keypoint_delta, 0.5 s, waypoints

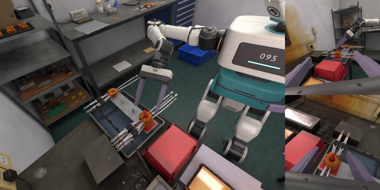R -22 444 365, -35 65 -68, -89 0 46, 84. L 353 365 199, -95 7 32, 32 -1 95, 128. Camera 616, -6 71 70, 100 9 0

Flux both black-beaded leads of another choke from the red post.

R490572491 L500500500
